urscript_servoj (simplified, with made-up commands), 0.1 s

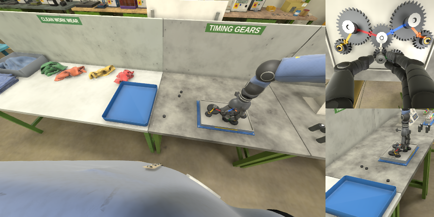R joints 112 41 -132 118 -58 2 -119, 656 -260 79, 0 0 -100, 18 -98 0, 29, tips 0 -26 176, 15 25 178, -15 25 178. Torso joints 720. Base. Camera 125 19 717, 55 21 -81, 35 -93 -1
servoj([1.9608, 0.7187, -2.3119, 2.0639, -1.0206, 0.0396, -2.0727])
rq_move(207)
set_thumb([0.000, -0.026, 0.176])
set_index([0.015, 0.025, 0.178])
set_middle([-0.015, 0.025, 0.178])
set_torso([0.720])
set_base([0.000, 0.000, 0.0000])

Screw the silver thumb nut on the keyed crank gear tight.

servoj([1.9786, 0.7089, -2.3403, 2.0669, -0.9976, 0.0467, -2.4786])
rq_move(206)
set_index([0.015, 0.026, 0.178])
set_base([0.000, 0.000, -0.0003])
